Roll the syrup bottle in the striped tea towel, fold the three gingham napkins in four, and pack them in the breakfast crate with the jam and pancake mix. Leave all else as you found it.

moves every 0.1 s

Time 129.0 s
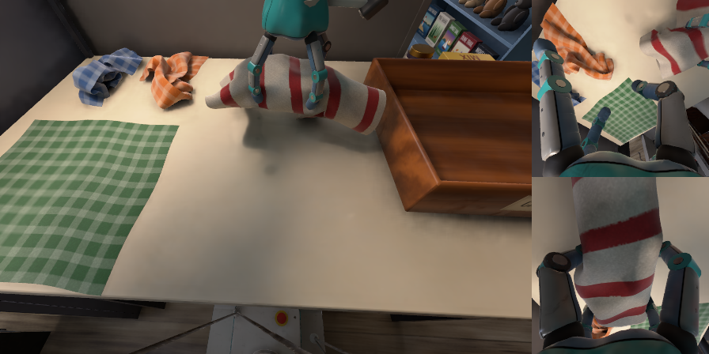C555 R512545328500600500416500446096t500446623i555500623m500556623r447500623e574494291 L466517349500600500600500495045t500529623i592500612m500471623r404500609e410459301 E503554

hold
hold
hold
hold
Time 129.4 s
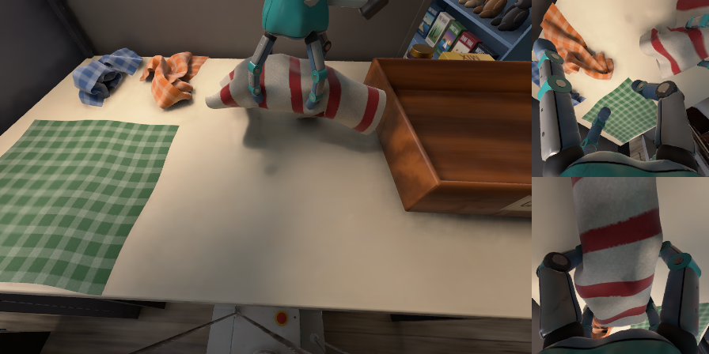C555 R512545328500600500416500446096t500446623i555500623m500556623r447500623e574494291 L466517348500600500600500495045t500529623i592500612m500471623r404500609e410459301 E503554

hold
hold
hold
hold
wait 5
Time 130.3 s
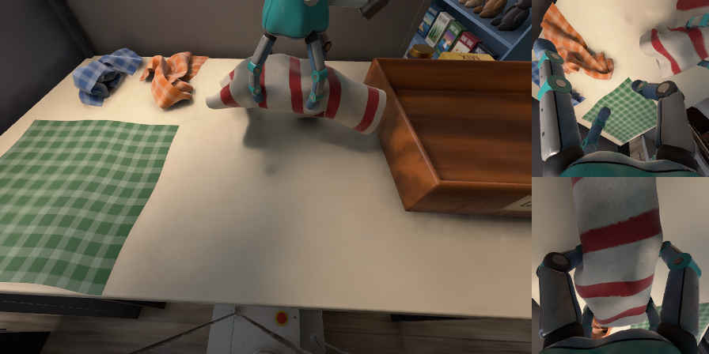C555 R512545328500600500416500446096t500446623i555500623m500556623r447500623e574494291 L466517348500600500600500495045t500529623i592500612m500471623r404500609e410459301 E503554

B499500500
B491500500
B477500500
L500496495 B463500500
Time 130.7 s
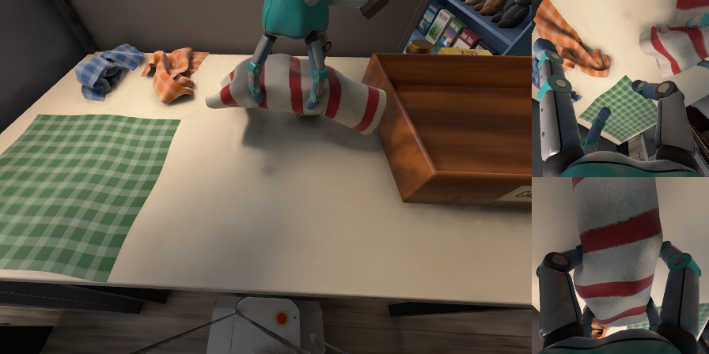C555 R512545328500600500416500446096t500446623i555500623m500555623r447500623e575494291 L466518348500600499600500495045t500529623i592500612m500471623r404500609e410459302 E503554

B452500500
B446500500
B447500500
B453500500
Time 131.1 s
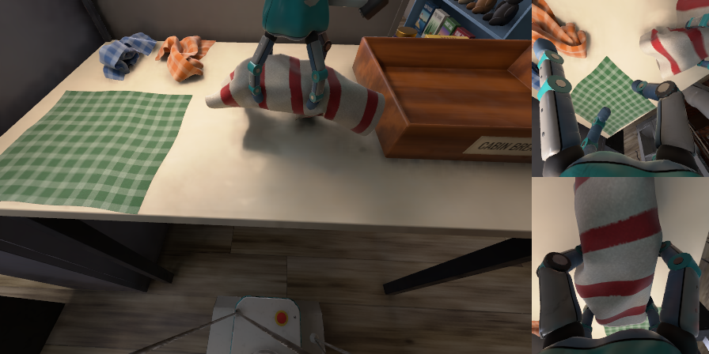C555 R512545328500600500416500446096t500446623i555500623m500555623r447500623e575494294 L466517349500600500600500495045t500529623i592500612m500471623r404500609e410459304 E503554

B465500501
B480500501
hold
hold
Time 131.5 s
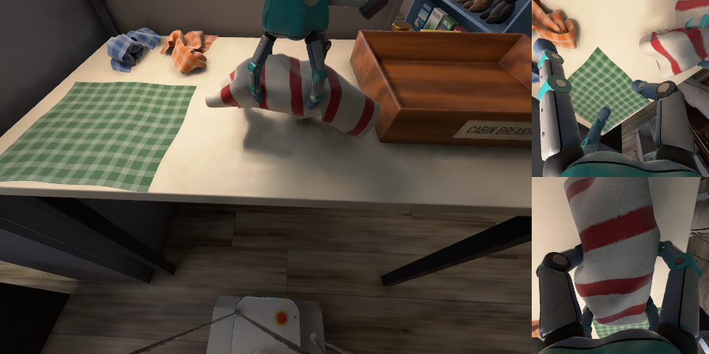C555 R512545328500600501416501446095t500446623i555500623m500555623r446500623e575494291 L466517349500600500600500495045t500529623i592500612m500471623r404500609e410459301 E503555

Rr526500498
hold
hold
hold
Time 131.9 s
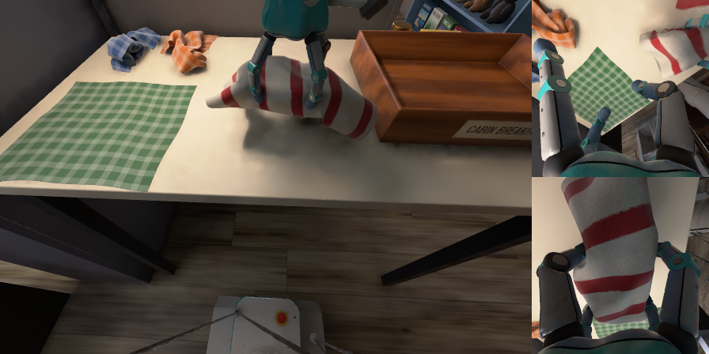C555 R512545328500600500416500446095t500446623i554500623m500554623r446500623e574494291 L466517349500600500600500495045t500529623i592500612m500471623r404500609e410459301 E503554

hold
hold
hold
hold
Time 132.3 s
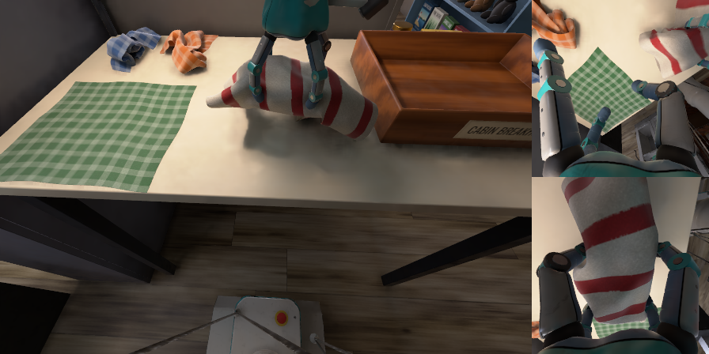C555 R512545328500600500416500446095t500446623i554500623m500554623r446500623e574494291 L466517348500600500600500495045t500529623i592500612m500471623r404500609e410459301 E503554

R500497497
R500496494
R501495491500499500500
R501494489
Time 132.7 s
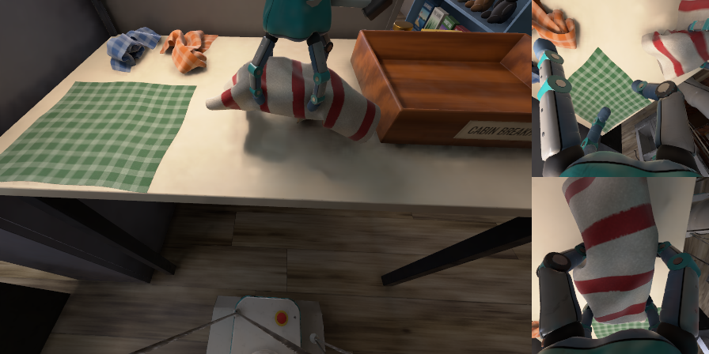C555 R513544326500600500416500445095t500446623i554500623m500554623r446500623e576495290 L466517348500600500600500495045t500529623i592500612m500471623r404500609e410459301 E503554

R502494487500499500500
R502494486500499500500
R503494484500499500500
R504493482500499500500
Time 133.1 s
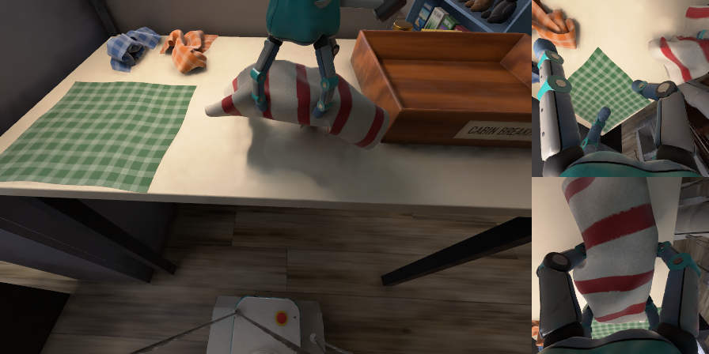C555 R514543320500600500417500444095t500446623i554500623m500554623r446500623e579496290 L466517349500600500600500495045t500529623i592500612m500471623r404500609e410459301 E503554

R505493480500498500500
R506493479
R508493479500498500500
R509493480500498500500e515498499
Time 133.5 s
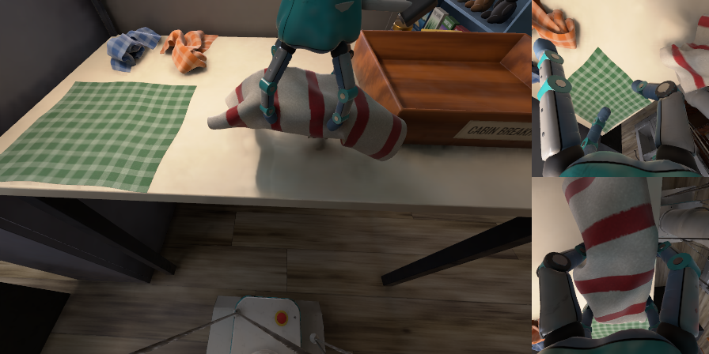C555 R517541312500600500419500442095t500446623i554500623m500554623r446500623e584498288 L466517349500600500600500495045t500529623i592500612m500471623r404500609e410459301 E503554

R511493481500498500500e518492501
R513493482500498500500e518493499
R516493483499498500500e520497496
R519494484e522493497
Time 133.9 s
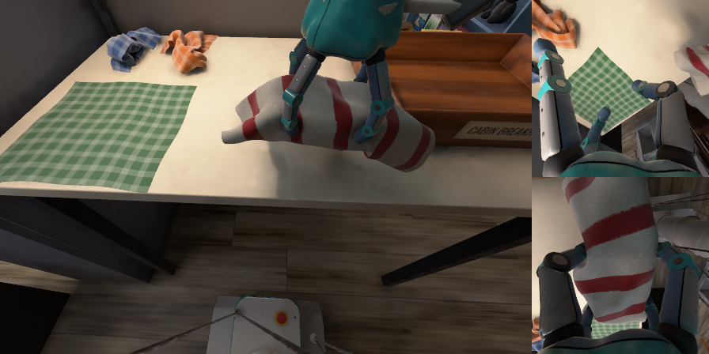C555 R523540305500600500420500440094t500446623i554500623m500554623r446500623e592496287 L466517349500600500600500495045t500529623i592500612m500471623r404500609e410459301 E503554

R521494485500498500500e524488498
R523494486e525490495
R525494486500498500500e526496491
R526495486e526498489
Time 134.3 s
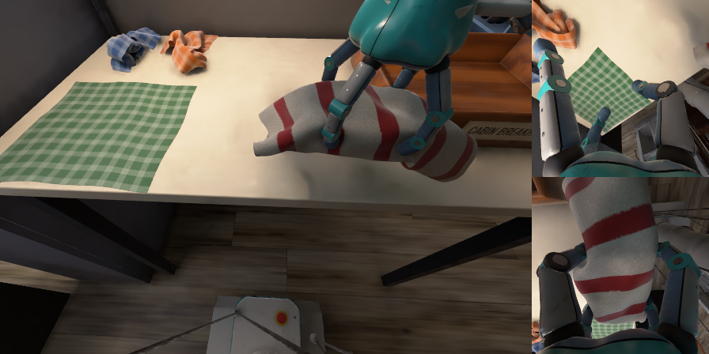C555 R533538299499600500422500438094t500446623i554500623m500554623r446500623e603493285 L466517349500600500600500495045t500529623i592500612m500471623r404500609e410459301 E503554

R528495487500498499500e527496488
R528495488e527493488
R528495488500498500500
R528496488500498500500
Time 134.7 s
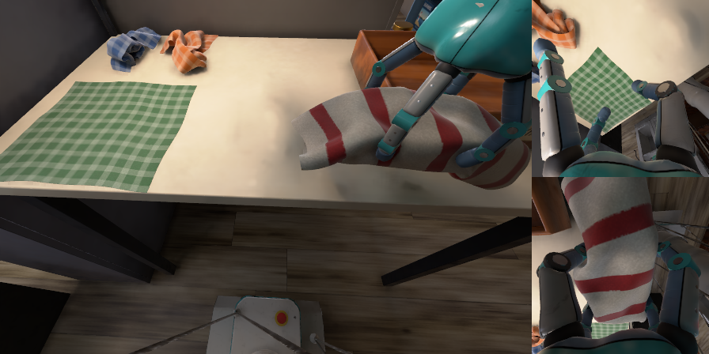C555 R545537294500600500423500436094t500446623i554500623m500553623r445500623e615490279 L466517349500600500600500495045t500529623i592500612m500471623r404500609e410460301 E503554

R527496488500498500500
R526497488500498500500
R525497490
R526497490
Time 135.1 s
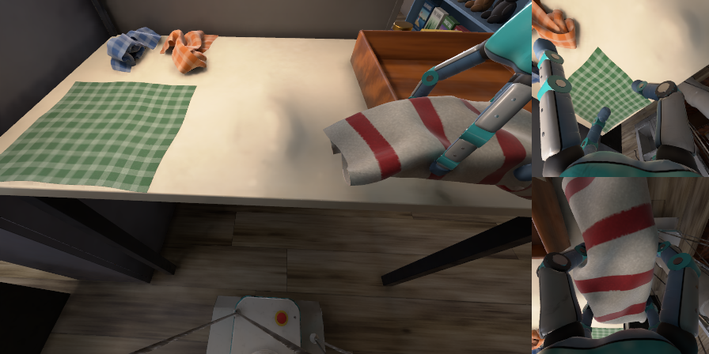C555 R557537290499600501425500434094t500446623i554500623m500553623r445500623e626488272 L466517349500600500600500495045t500529623i592500612m500471623r404500609e410459301 E503554

R526498490
R526498489
R526498490500499499500
R526499491
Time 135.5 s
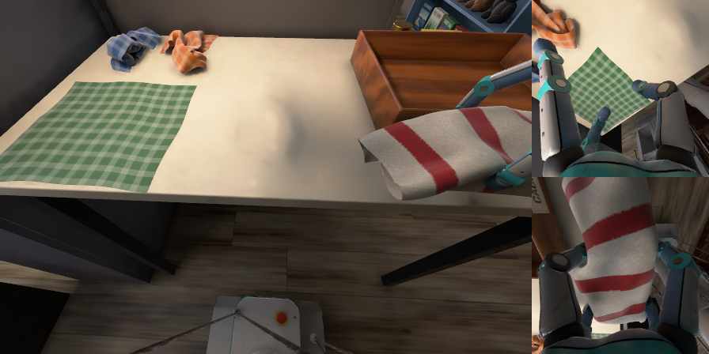C555 R568538286500600501425500434094t500446623i554500623m500553623r445500623e635483262 L466517349500600500600500495045t500529623i592500612m500471623r404500609e410459301 E503554

R526499491e518494474
R526499491
R526500491
R526500491
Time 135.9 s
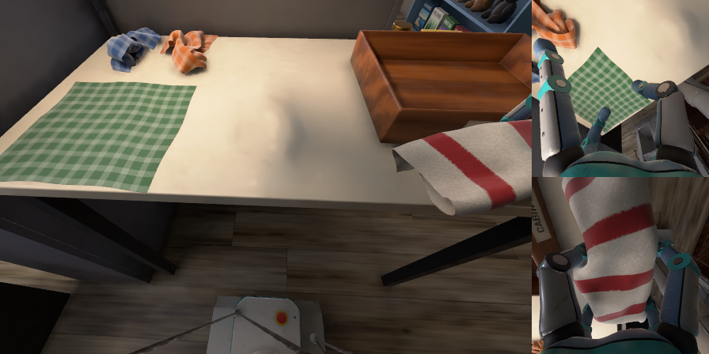C555 R579539283500600500425500433094t500446623i554500623m500553623r445500623e643479251 L466517349500600500600500495045t500529623i592500612m500471623r404500609e410460301 E503554

R526500492
R526500492
R526501491
R525501491500499500500
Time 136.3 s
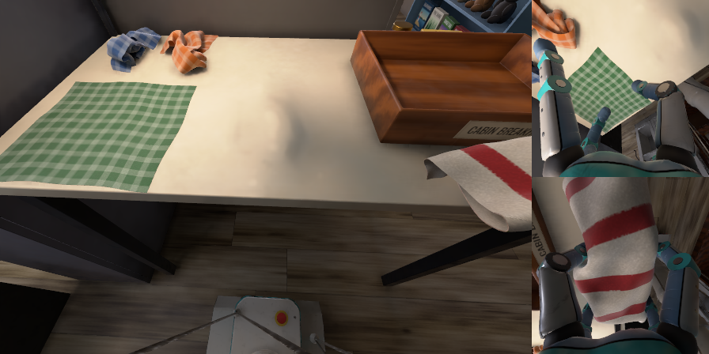C555 R591541279500600500425500433094t500446623i554500623m500553623r445500623e648472240 L466517349500600500600500495045t500529623i592500612m500471623r404500609e410460301 E503554

R525501492
R526502492
R528505491
R528507490
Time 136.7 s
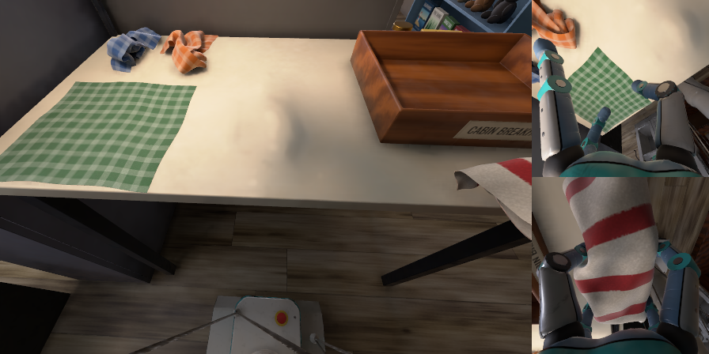C555 R602543276500600500426500433094t500446623i554500623m500553623r445500623e651463230 L466517349500600500600500495045t500529623i592500612m500471623r404500609e410460301 E503554

R526509490
R523510492
R516510494
R510510496
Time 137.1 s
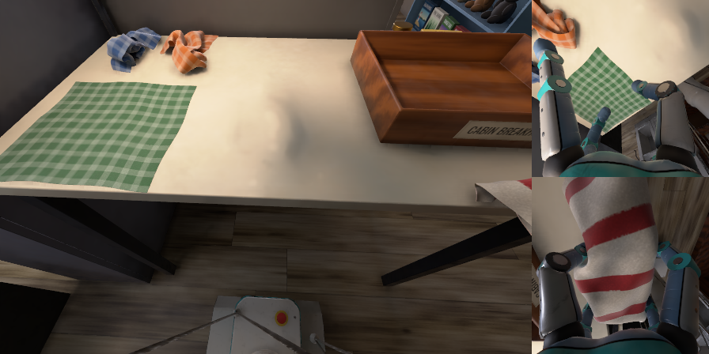C555 R611549273500600500426500433094t500446623i554500623m500554623r445500623e651459225 L466517349500600500600500495045t500529623i592500612m500471623r404500609e410460301 E503554

R504510498
R501511499
R500511499
R499511499
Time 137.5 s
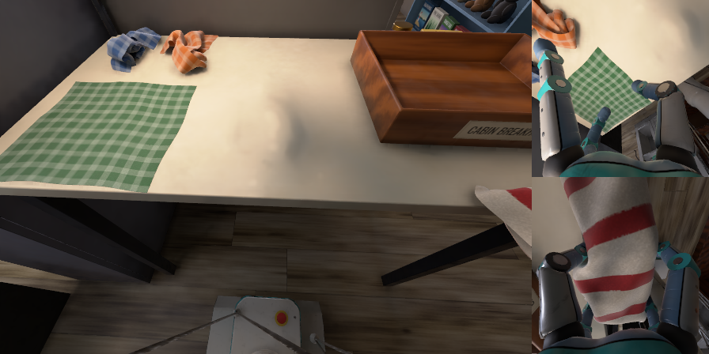C555 R612555273500600500426500433094t500446623i554500623m500553623r445500623e651462225 L466517349500600500600500495045t500529623i592500612m500471623r404500609e410460301 E503554

R499509499
R499508499
R500506500
R500504499
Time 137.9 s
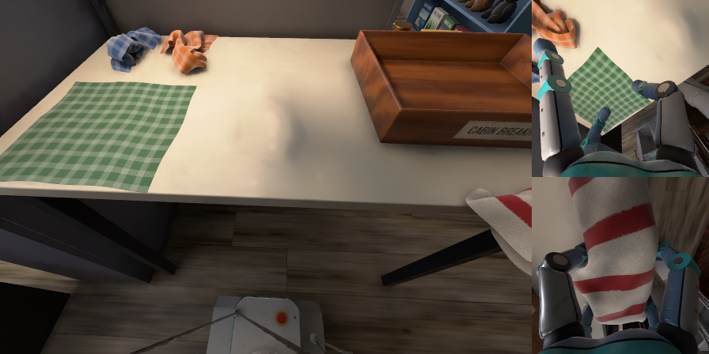C555 R611559273500600500426500433094t500446623i554500623m500554623r445500623e651466226 L466517349500600500600500495045t500529623i592500612m500471623r404500609e410460301 E503554

hold
R500498499
hold
hold
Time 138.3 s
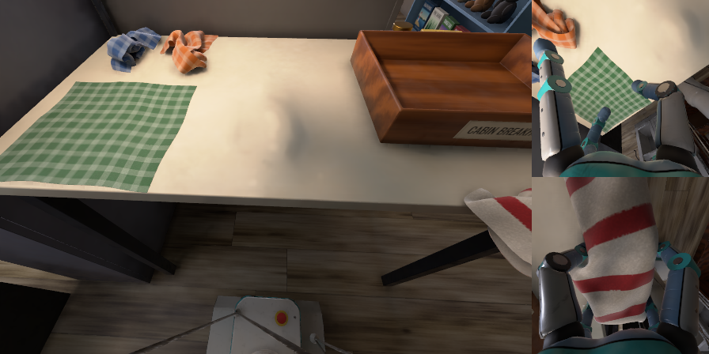C555 R612560273500600500426500433094t500446623i554500623m500554623r445500623e651467226 L466517349500600500600500495045t500529623i592500612m500471623r404500609e410460301 E503554

E493498
E470495
E438490
E406486
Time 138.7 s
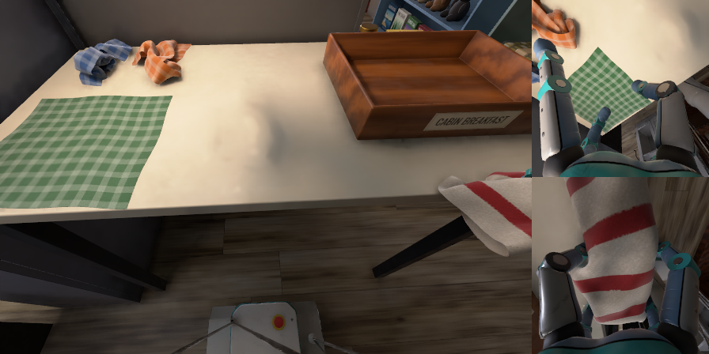C553 R604560289500600500437500422094t500446623i554500623m500554623r445500623e650467248 L449517341500600500599500510045t500529623i592500612m500471623r404500609e401460286 E494553

E388483
E390483
E411486
E445492
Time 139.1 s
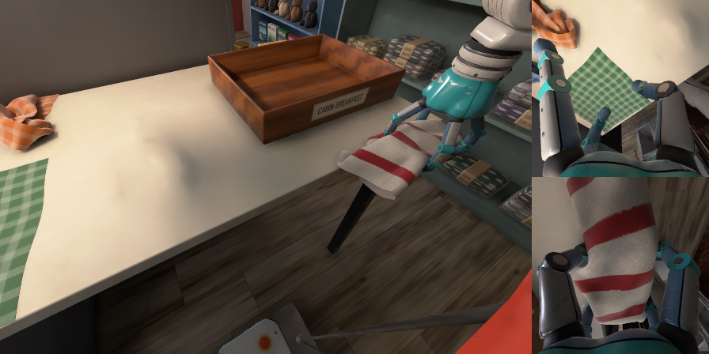C549 R570561325500600500476500403094t500446623i554500623m500554623r445500623e629469308 L407519306500600500586500552045t500529623i592500612m500471623r404500609e387461236 E469549

hold
hold
hold
hold
hold
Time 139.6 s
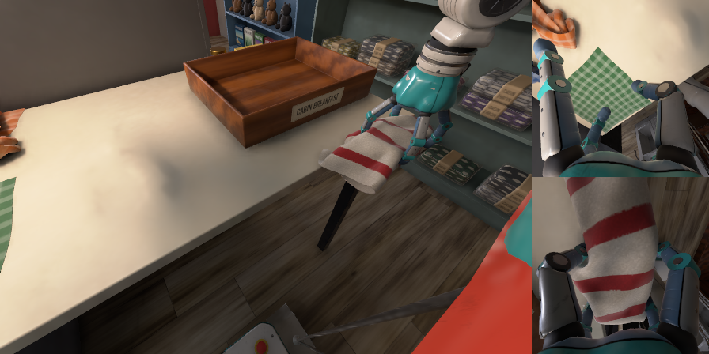C549 R564561329500600500482500402094t500446623i554500623m500554623r445500623e625469315 L403519300500600500582500557045t500529623i592500612m500471623r404500609e387461229 E466549

hold
hold
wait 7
R501497498499500499500
R502497496498500499500
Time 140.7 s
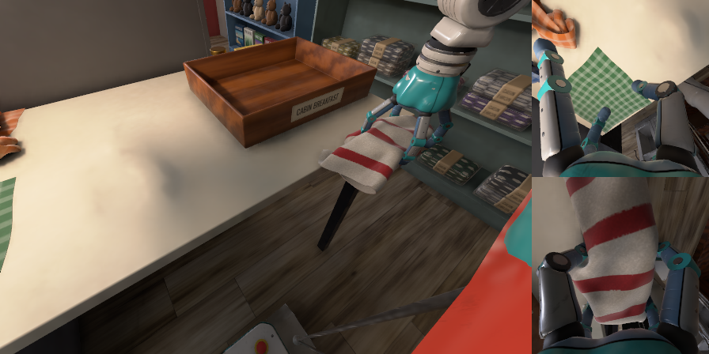C549 R565561328501600499482499402094t500446623i554500623m500554623r445500623e624469315 L403519300500600500582500557045t500529623i592500612m500471623r404500609e387461229 E466549

R503498494496500498500
R505498493495500497500
R505498493495500496500
R505498492494500496500
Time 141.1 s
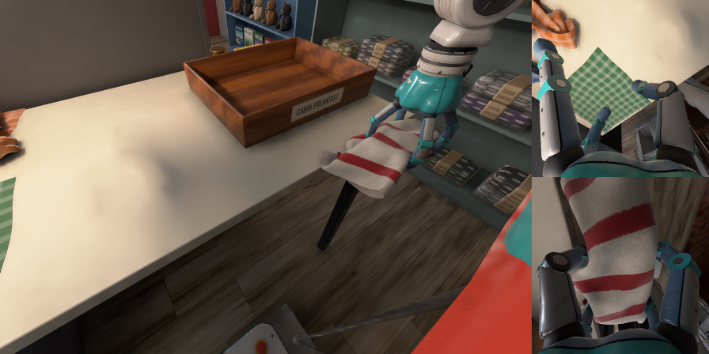C549 R567562325505600492481493402094t500446623i554500623m500554623r445500623e624469316 L403519300500600500582500557045t500529623i592500612m500471623r404500609e387461229 E466549

R504498492494500496500
R505497492495500496500
R505498492495500496500
R505498493494500496500
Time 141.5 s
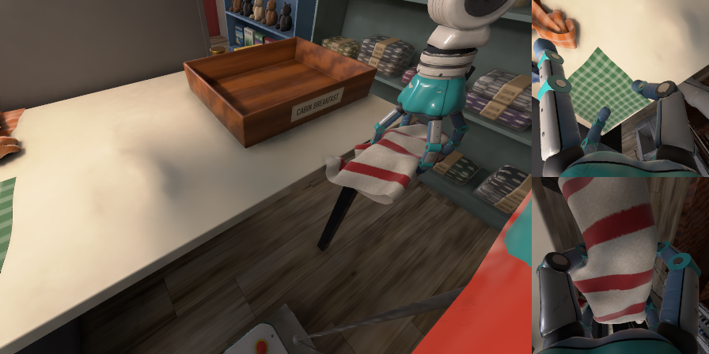C549 R569562322511598484481486403095t500445623i554500623m500553623r445500623e623471317 L403519300500600500582500557045t500529623i592500612m500471623r404500609e387461229 E466549

R504498495495500497500
R503498495497500498500
hold
hold
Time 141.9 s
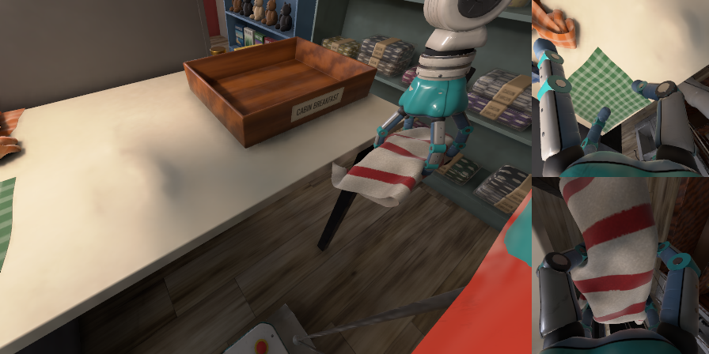C549 R570562321514597480481483403094t500445623i554500623m500553623r445500623e623472317 L403519300500600500582500557045t500529623i592500612m500471623r404500609e387461229 E466549

hold
hold
hold
hold
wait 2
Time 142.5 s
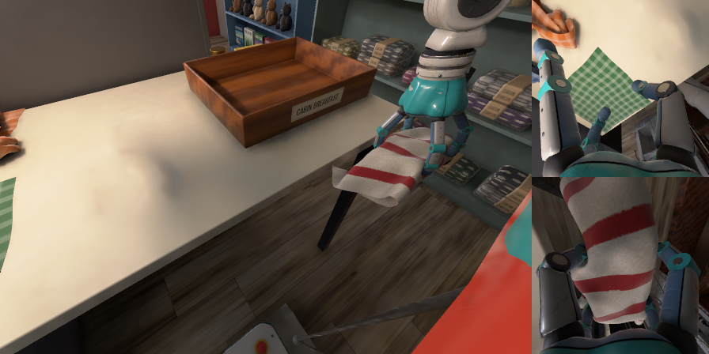C549 R570562321514597480481483403094t500445623i554500623m500553623r445500623e623472317 L403519300500600500582500557045t500529623i592500612m500471623r404500609e387461229 E466549

hold
hold
hold
R500498500
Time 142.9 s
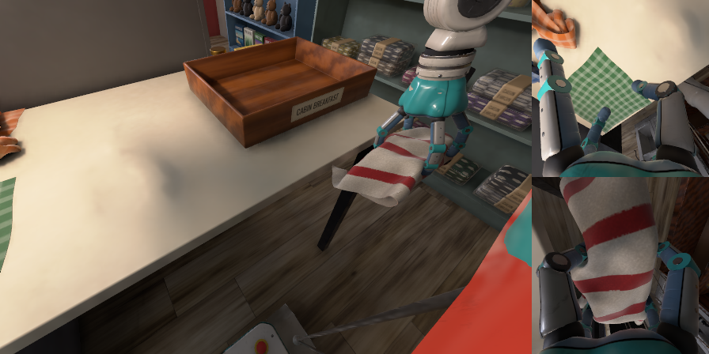C549 R570562321514597480481483403094t500445623i554500623m500553623r445500623e623472317 L403519300500600500582500557045t500529623i592500612m500471623r404500609e387461229 E466549

R499499502
R498500503
R497501504
R496501506
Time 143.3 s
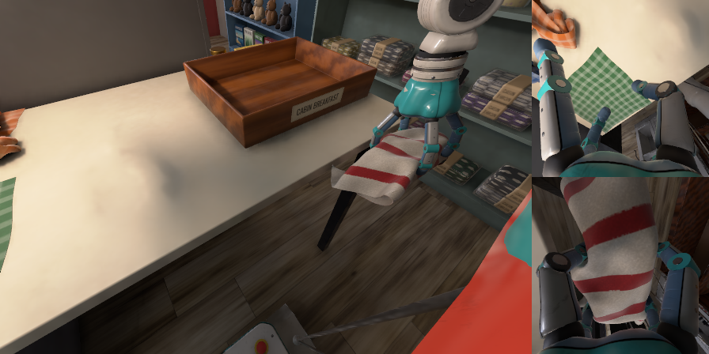C549 R569564322514597480481483403094t500445623i554500623m500553623r445500623e622473318 L403519300500600500582500557045t500529623i592500612m500471623r404500609e387461229 E466549

R495501507
R494500508
R494499509
R493497509501500501500
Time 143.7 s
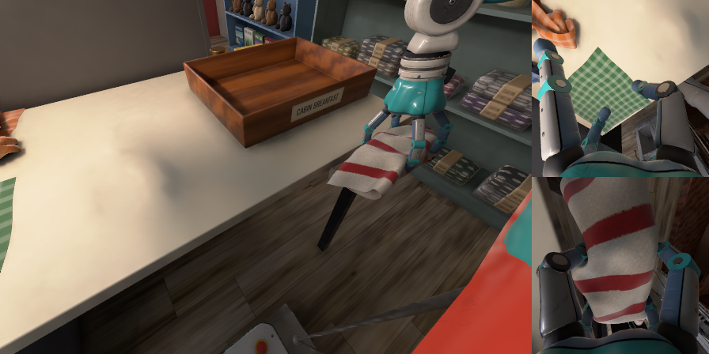C549 R566565326514597480480483403094t500445623i554500623m500553623r445500623e620476319 L403519300500600500582500557045t500529623i592500612m500471623r404500609e387461229 E466549

R493495509502500501500
R493494510502500501500
R493494511502500501500
R493495510502500501500
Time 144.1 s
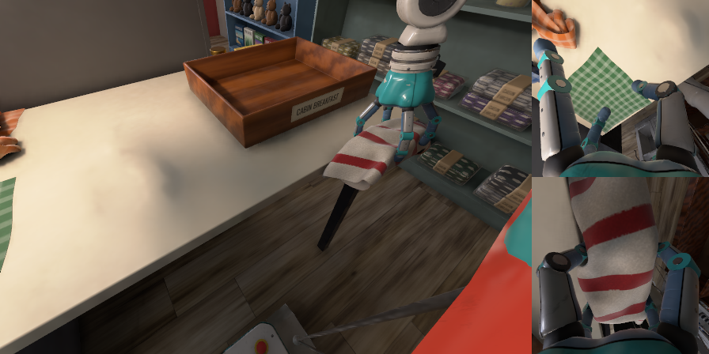C549 R563563331512598483481485403094t500445623i554500623m500553623r445500623e618477320 L403519300500600500582500557045t500529623i592500612m500471623r404500609e387461229 E466549

R493495510503500502500
R493495510503500502500
R493495510504500502500
R493496510504500502500
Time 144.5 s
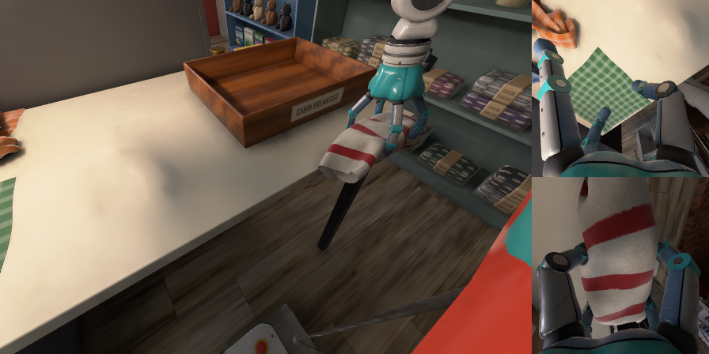C549 R560563335509599487481489402094t500446623i554500623m500553623r445500623e617477321 L403519300500600500582500557045t500529623i592500612m500471623r404500609e387461229 E466549

R492496511504500503500
R493497510503500503500
R493497510504500503500
R493497510504500502500
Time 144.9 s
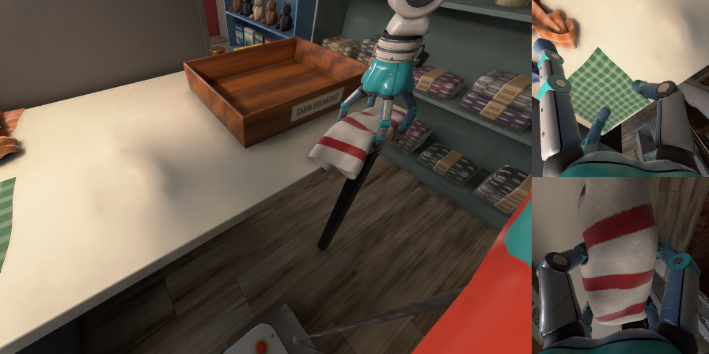C549 R556562340505600492481494402094t500446623i554500623m500553623r445500623e616478322 L403519300500600500582500557045t500529623i592500612m500471623r404500609e387461229 E466549

R493497510503500502500
R493497510502500502500
R493497510503500502500
R492498510503500502500
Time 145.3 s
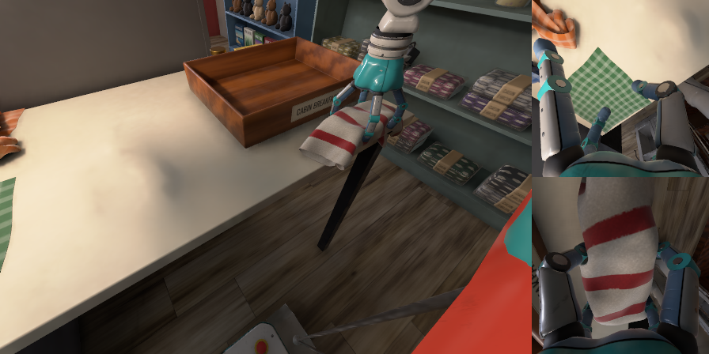C549 R553562345503600496481497402094t500446623i554500623m500553623r445500623e614479323 L403519300500600500582500557045t500529623i592500612m500471623r404500609e387461229 E466549

R493498510503500502500
R494498509
R495498507502499501500
R496498506
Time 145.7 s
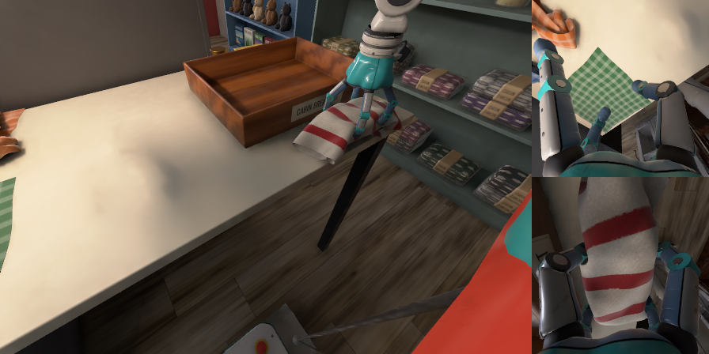C549 R550563349501600499482499402094t500446623i554500623m500553623r445500623e612481324 L403519300500600500582500557045t500529623i592500612m500471623r404500609e387461229 E466549

R496498505501500501500
R497498503501500501500
R498498502
hold
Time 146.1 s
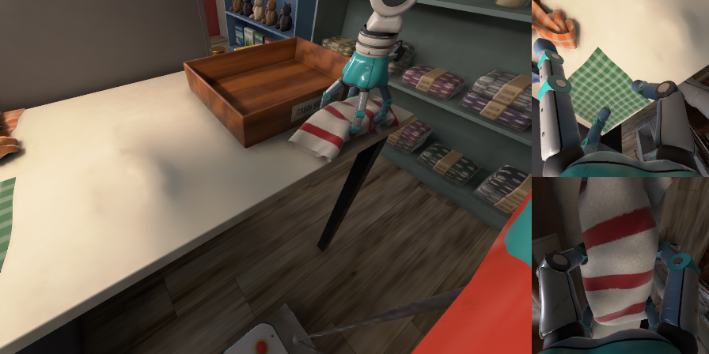C549 R549563351500600500482500402094t500446623i554500623m500553623r445500623e611482325 L403519300500600500582500557045t500529623i592500612m500471623r404500609e387461229 E466549

hold
hold
hold
R501497499
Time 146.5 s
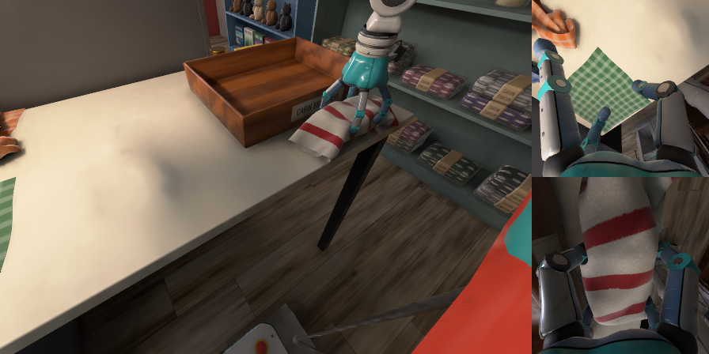C549 R549563351500600500482500402094t500446623i554500623m500553623r445500623e611482325 L403519300500600500582500557045t500529623i592500612m500471623r404500609e387461229 E466549

hold
hold
hold
hold
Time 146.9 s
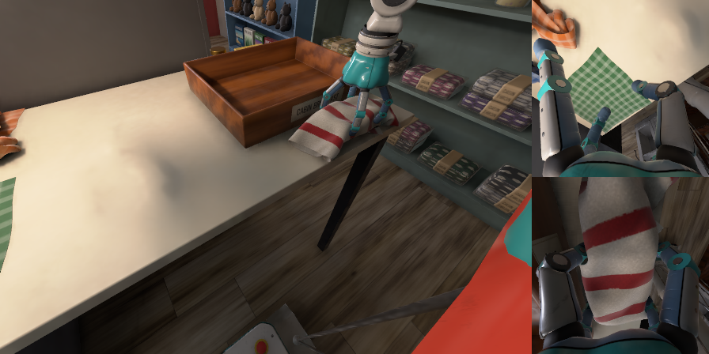C549 R549563351500600500482500402094t500446623i554500623m500553623r445500623e611482324 L403519300500600500582500557045t500529623i592500612m500471623r404500609e387461229 E466549

hold
hold
hold
hold
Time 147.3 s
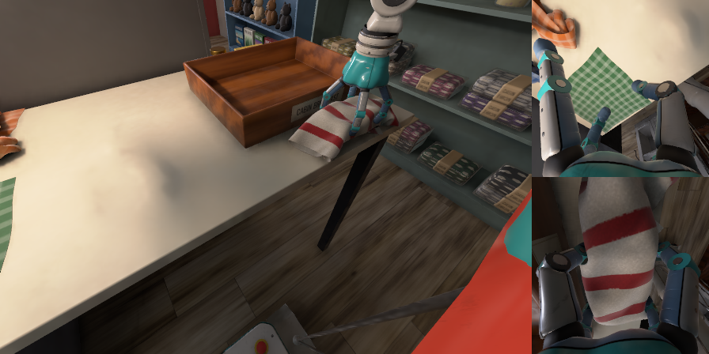C549 R549563351500600500482500402094t500446623i554500623m500553623r445500623e611482324 L403519300500600500582500557045t500529623i592500612m500471623r404500609e387461229 E466549

hold
R501499499
R501501499
R500502499
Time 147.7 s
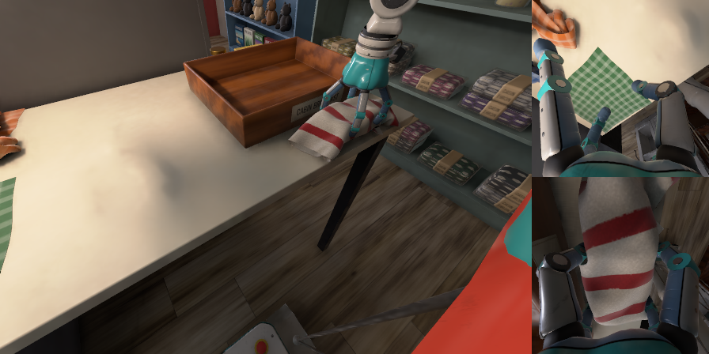C549 R549564351500600500482500402094t500446623i554500623m500553623r445500623e611482324 L403519300500600500582500557045t500529623i592500612m500471623r404500609e387461229 E466549

R500503499
R500497499
R501496499
hold
